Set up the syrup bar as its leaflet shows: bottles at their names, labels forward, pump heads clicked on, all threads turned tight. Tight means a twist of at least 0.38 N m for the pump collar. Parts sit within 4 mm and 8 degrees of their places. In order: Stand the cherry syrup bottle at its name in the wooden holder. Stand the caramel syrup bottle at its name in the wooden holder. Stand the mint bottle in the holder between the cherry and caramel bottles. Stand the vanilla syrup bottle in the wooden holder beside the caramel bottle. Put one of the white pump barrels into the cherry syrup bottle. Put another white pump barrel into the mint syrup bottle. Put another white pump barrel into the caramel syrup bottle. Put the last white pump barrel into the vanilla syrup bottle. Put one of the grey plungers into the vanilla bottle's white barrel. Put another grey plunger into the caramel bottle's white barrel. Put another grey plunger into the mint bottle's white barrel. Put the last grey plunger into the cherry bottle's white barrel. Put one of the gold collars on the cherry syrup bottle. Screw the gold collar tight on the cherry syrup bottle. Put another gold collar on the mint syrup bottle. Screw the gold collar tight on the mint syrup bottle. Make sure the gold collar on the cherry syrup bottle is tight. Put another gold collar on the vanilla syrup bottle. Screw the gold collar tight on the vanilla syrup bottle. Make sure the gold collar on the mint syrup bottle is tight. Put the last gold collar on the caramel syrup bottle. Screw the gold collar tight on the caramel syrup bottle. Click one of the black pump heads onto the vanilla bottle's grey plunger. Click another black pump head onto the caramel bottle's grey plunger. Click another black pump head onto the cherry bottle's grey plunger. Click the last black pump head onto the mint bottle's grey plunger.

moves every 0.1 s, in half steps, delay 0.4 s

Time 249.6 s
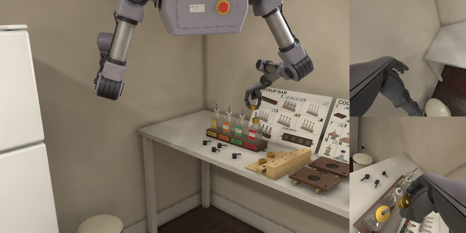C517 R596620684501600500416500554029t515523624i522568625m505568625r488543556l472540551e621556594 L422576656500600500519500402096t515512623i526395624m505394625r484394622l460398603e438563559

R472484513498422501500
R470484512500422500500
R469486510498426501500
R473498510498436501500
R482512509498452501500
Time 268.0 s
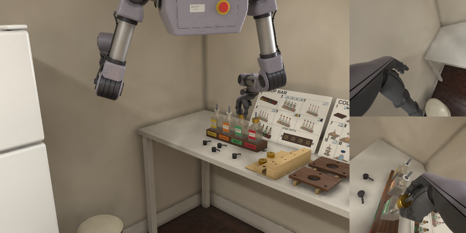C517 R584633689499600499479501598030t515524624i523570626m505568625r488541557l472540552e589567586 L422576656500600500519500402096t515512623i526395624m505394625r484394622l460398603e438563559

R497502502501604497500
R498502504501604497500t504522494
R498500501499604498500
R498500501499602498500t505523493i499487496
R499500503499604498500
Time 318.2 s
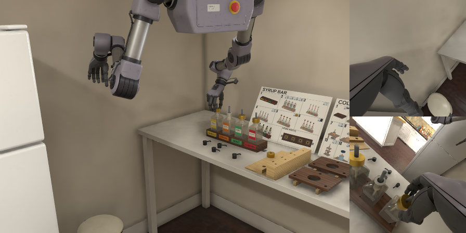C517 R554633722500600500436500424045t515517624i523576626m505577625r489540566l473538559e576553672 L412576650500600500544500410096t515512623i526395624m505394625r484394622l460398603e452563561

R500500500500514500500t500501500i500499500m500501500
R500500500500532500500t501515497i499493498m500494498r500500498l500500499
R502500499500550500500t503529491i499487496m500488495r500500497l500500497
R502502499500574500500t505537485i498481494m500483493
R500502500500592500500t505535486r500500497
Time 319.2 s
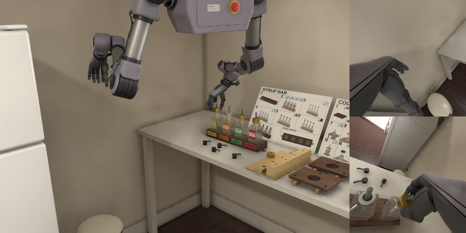C517 R554634723501600499401500487029t514525624i523570625m505568624r489540562l473538556e592561654 L412576650500600500544500410096t515512623i526395624m505394625r484394622l460398603e451563561

R498502499502604499500t504520494i499488497m500491497l500501498
R498502499502606499500t504517495i499490497m500493497r500501498l500501498
R498502499502604499500t503516496i499491498m500494498r500501498
R498502501501604498500t503518496i499490498m500493498l500501499
R496502499501604498500t503524493i499487497m500490497r500501499
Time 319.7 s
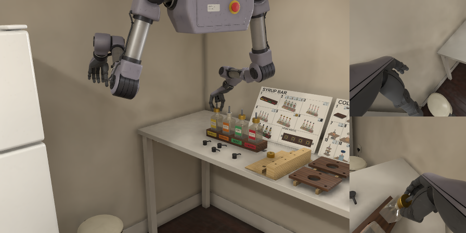C517 R554634723500600499424501565030t515524624i523570626m505568625r488541558l473539553e596566636 L412576650500600500544500410096t515512623i526395624m505394625r484394622l460398603e452563561

R496502499501602498500t504527491i499486496m500489496
R496502501501602498500
R496502501501602498500t505526492m500490496
R496500501499604498500
R498502501499604498500
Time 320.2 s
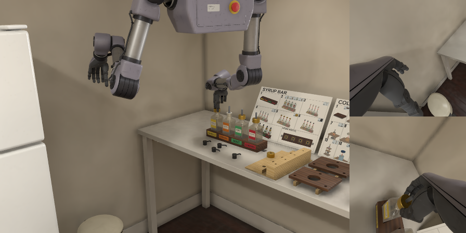C517 R554634722499600499509501600030t514524624i522569626m505567625r488542556l472540551e579568623 L412576650500600500544500410096t515512623i526395624m505394625r484394622l460398603e452563561

R499502502499604498500
R498500501499604498500
R498500501498604499500
R498502501498604499500
R498500501498600499500
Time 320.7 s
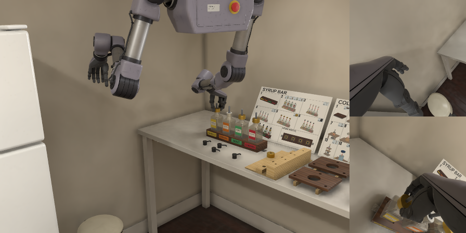C517 R554634722499600501585501552029t515524624i522569625m505567624r488543556l472540551e562566633 L412576650500600500544500410096t515512623i526395624m505394625r484394622l460398603e452563561

R500500500498586499500
R500500500496562501500
R500500500498534501500
hold
R500500500498502501500
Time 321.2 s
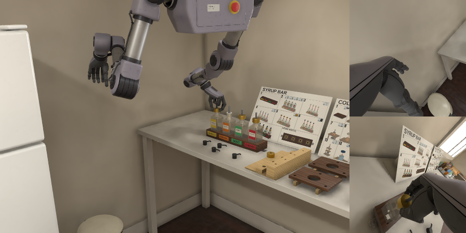C517 R554634722500600501593500464030t515524624i522570625m505567624r488543556l472540551e553556657 L412576650500600500544500410096t515512623i526395624m505394625r484394622l460398603e452563561

Rt503523494i499488497m500492498
Rt503518496i499490498m500494499
Rt502514497i499492498m500495499
Rt501505499i500497499m500498499
Rt500500499i500499500m500500499
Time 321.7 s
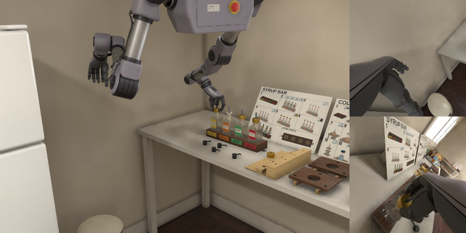C517 R554634722500600500583500445030t515524624i523570625m505567624r488543556l472540551e551551666 L412576650500600500544500410096t515512623i526395624m505394625r484394622l460398603e452563561

R500500500500498500500t500499500i500501500
R500500500500496500500m500501500
R500500500500492500500t501500500i500501500
R500500500500484500500t500498500i500503500m500503500
R500502500500464500500t500494500i501506500m500507500r500499503l500499502
R500502500502444499500t500495500i500505500m500508501r500499505l500499504
R500502500502420499500t500497500i500502500r500499505l500499504
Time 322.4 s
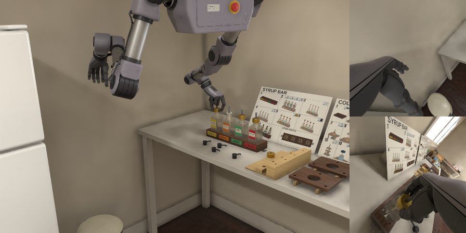C517 R554634722500600500585500447034t515522624i523572625m505569624r488543556l472540551e552552665 L412576650500600500544500410096t515512623i526395624m505394625r484394622l460398603e452563561

R499502498500400500500m500501501r500499506l500499505
R499500498500392500500t500501500i500499500m500499500r500499505l500499504
R502500499502388499500r500499504l500499503
R500500500502388501500l500499502
R500500500502386501500
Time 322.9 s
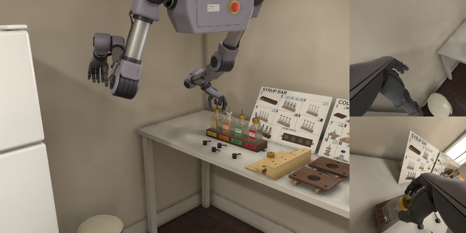C517 R554634723500600499600500502046t515516624i523577626m505578625r489541562l473539556e554560650 L412576650500600500544500410096t515512623i526395624m505394625r484394622l460398603e452563561

R502500499502390501500r500500501
R502500499502388501500
R502500499502392501500
R500498500502394501500
R501498502501392502500
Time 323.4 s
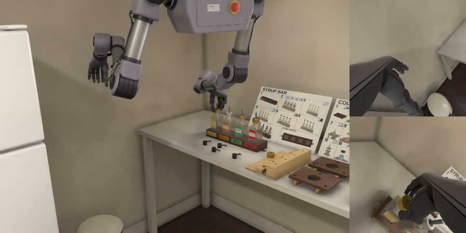C517 R554634723500600499559501580044t515517624i523576626m505577625r489540565l473537559e564567630 L412576650500600500544500410096t515512623i526395624m505394625r484394622l460398603e451563561

R501498502501394502500
R501498502501392502500
R501498502499388502500
R499498502499386502500
R499496502497388505500
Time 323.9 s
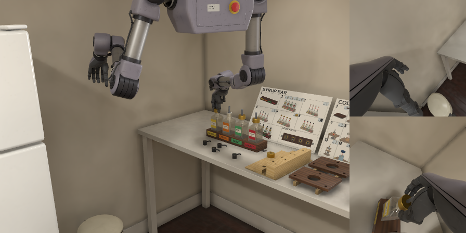C517 R554634722501600500458501591044t515517624i523576626m505577625r489540566l473537559e586568625 L412576650500600500544500410096t515512623i526395624m505394625r484394622l460398603e451563561

R498498501497388503500
R501496502497390503500
R499498502497388503500
R499496502498392501500
R498496501498408501500
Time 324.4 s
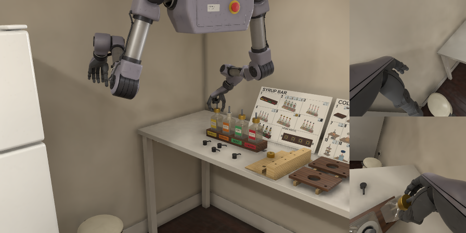C517 R554634722501600501403501523044t515517624i523576626m505577625r489540566l473537559e596564642 L412576650500600500544500410096t515512623i526395624m505394625r484394622l460398603e452563561

R498496499496428501500
R499498498498458499500
hold
hold
hold
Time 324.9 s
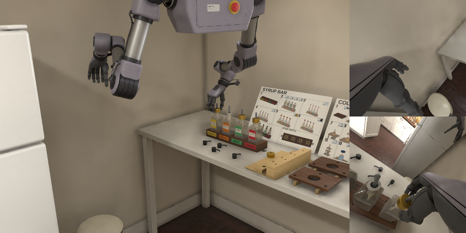C517 R554634723499600501426500433044t515517624i523576626m505577625r489540566l473537559e579555669 L412576650500600500544500410096t515512623i526395624m505394625r484394622l460398603e452563561

hold
hold
Rt500503500i500497500m500497500
Rt500506500i499495500m500494500
Rt500505500i499495500m500495500
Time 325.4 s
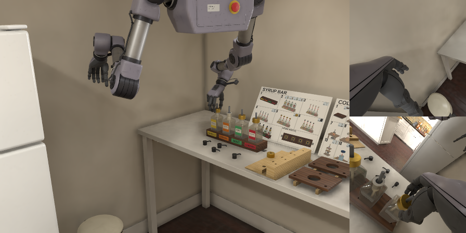C517 R554634722500600500431500428044t515517624i523576626m505577625r489540566l473537559e577554671 L412576650500600500544500410096t515512623i526395624m505394625r484394622l460398603e452563561

R500500500500502500500t500504500i499494500m500495500
R500500500500506500500t500499500i499494500m500495500
R500500500500514500500t501512497i499493498m500495498r500500499l500500499
R502500501500532500500t502527492i499488496m500490496r500500497l500500497
R502500501500552500500t504538486i499484495m500486494
R502500499500578500500t504535487i499483495m500485494r500500497l500500497
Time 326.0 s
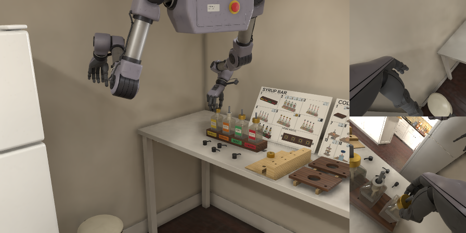C517 R554634722500600500430500428033t515522624i523571626m505570625r489540566l473537559e577554670 L412576650500600500544500410096t515512623i526395624m505394625r484394622l460398603e452563561

R500500500500598500500t505536486i498480494m500483493r500500497l500500498
R499500498501610502500t505534487i498481494l500500498
R499500498501612502500t506531489i499482495m500485495r500500497l500500498
R499502498502616501500t506528491i499484496m500487496l500501498
R498502501502614501500t505525492i499486496m500489496r500501497l500501498
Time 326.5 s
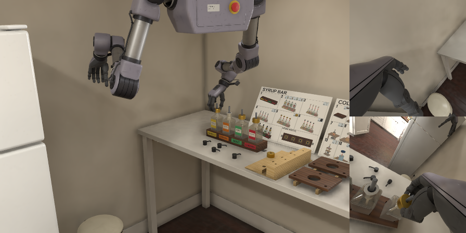C517 R554634723501600500405501467029t514525624i523570625m505568624r489540563l473537556e590560657 L412576650500600500544500410096t515512623i526395624m505394625r484394622l460398603e451563561

R498502499502612501500t504523494i499488497m500490497r500501497l500501498
R498502499502612499500t503521494i499489497m500492497
R498500499502612499500t503519495r500501498l500501499
R496500499502608499500t503518496i499490498m500493498l500501499
R496502499501606498500t504520494i499489497m500492497r500502499l500501499
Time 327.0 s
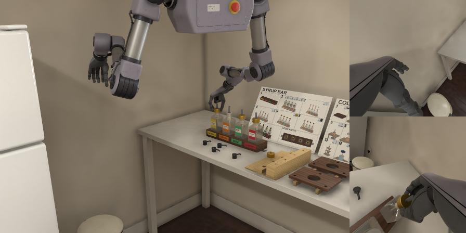C517 R554634723500600499422501563029t515524624i522569625m505567625r488541558l473538553e593566632 L412576650500600500544500410096t515512623i526395624m505394625r484394622l460398603e452563561

R496502499501608498500t504522494l500501499
R496502501501608498500t504523494m500491497
R496500501501612498500t504525493i499487497m500490497
R496500501501612498500t504526492m500490496
R496502501499612498500
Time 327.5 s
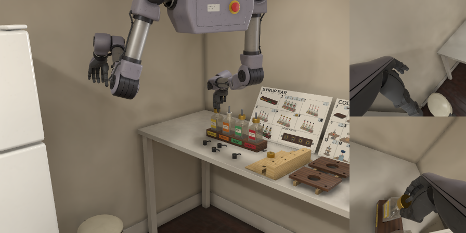C517 R554634722499600499501501600030t514524624i522569625m505567625r488542556l472540551e578568623 L412576650500600500544500410096t515512623i526395624m505394625r484394622l460398603e452563561

R496502501499610498500t504525492
R498500501498614499500m500490497
R498500501498614499500
R500500500498612499500t505524493
R500500500498596499500
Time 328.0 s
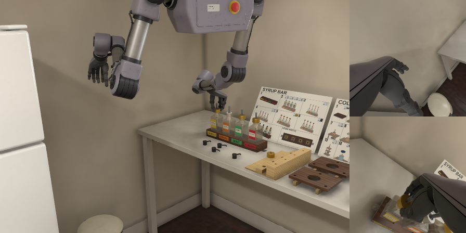C517 R554634723499600501589501545029t515524624i522569625m505567624r488543555l472540551e558564639 L412576649500600500544500410096t515512623i526395624m505394625r484394622l460398603e452563561

R500500500496572499500t504522494i499487497m500491497
R500500500496542501500
R500500500t503521494i499488497
Rm500492497
Rt503519495i499489497m500493498
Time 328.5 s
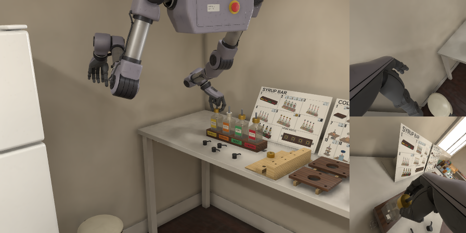C517 R554635723500600501589500455029t516524624i523570626m505567625r488543555l472540551e552552664 L412576650500600500544500410096t515512623i526395624m505394625r484394622l460398603e452563561

R500500500500500500500t502512497i499493498m500496499
Rt501505499i500497499m500498499
Rt499500500i500500501m500500499
R498500501500498500500t500499500i500501500m500501500
R498500501500496500500
R500502500500492500500i500501500m500501500
R500500500500486500500t500498500i500502500m500502500
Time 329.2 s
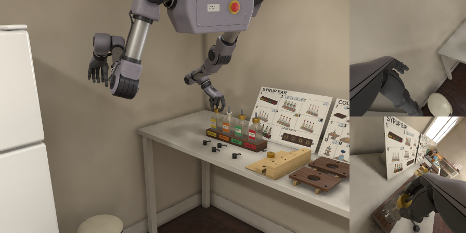C517 R554634722500600500583500445031t515523624i523570625m505568625r488543555l472540551e551551666 L412576650500600500544500410096t515512623i526395624m505394625r484394622l460398603e452563561

R500500500500470500500t500494500i501506500m500506500r500499502l500499502
R500502500500452500500t500495500i500504499m500507500r500499505l501498505
R502502499500430500500m500506500r500499505l501497506
R500500500502416499500m500503500r500499505l500498505
R499500498502408499500m500500501r500499505l500500504
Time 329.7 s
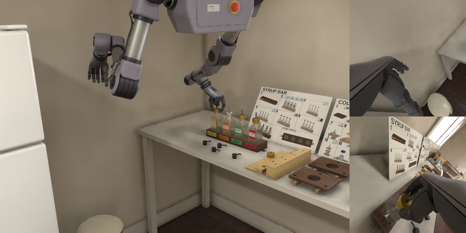C517 R554634723500600500590500455038t515520624i523574626m505572625r488543556l472540551e552553663 L412576650500600500544500410096t515512623i526395624m505394625r484394622l460398603e452563561

R501502498502406499500m500499500r500499504
R502502499500406500500m500499500r500499503
R499500498500406500500r500499502l500500501
R500500500502408501500
R500500500502408501500
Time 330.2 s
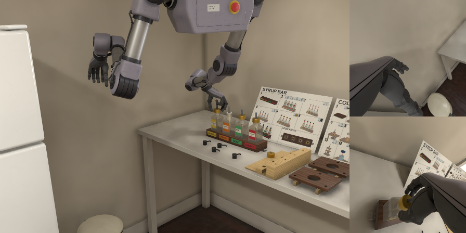C517 R554635723500600500596500528045t515517624i523577625m505577625r489541564l473538559e557563642 L412576650500600500544500410096t515512623i526395624m505394625r484394622l460398603e452563561

R502500499502416501500
R501498502502434501500
R500500500501462502500
R500500500501484502500
hold
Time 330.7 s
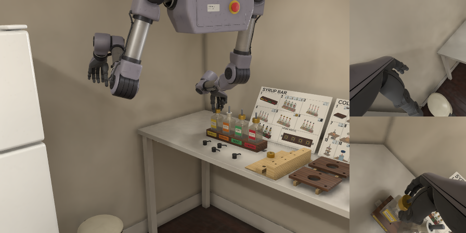C517 R554635722501600499545500589045t515517624i523577625m505577625r489540566l473538559e569568626 L412576649500600500544500410096t515512623i526395624m505394625r484394622l460398603e451563561

hold
Rt500501500m500499500
R500502500500502500500t500504500i500496500m500496500
Rt500508500i499493500m500492500
R500500500500504500500t500510500i499490500m500490500
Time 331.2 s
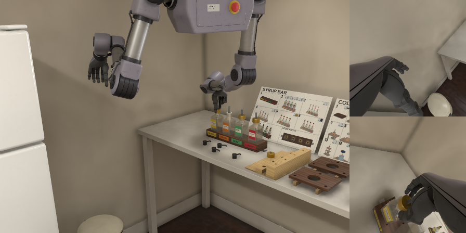C517 R554634722500600500528500596045t515517624i523577625m505577625r489540566l473538559e572568623 L412576650500600500544500410096t515512623i526395624m505394625r484394622l460398603e452563561

R500500500500508500500t500503500i500499500m500499500
R498500501500514500500t501514497i500497499m500495498r500500498l500500498
R500500500500530500500t503528491i499490497m500489495r500500497
R500500500500550500500t504535486i499484495m500483493l500500497
R501500502500578500500t504532487r500500497
R501500502500598500500t504534487i498481495m500480492r500500497l500500498
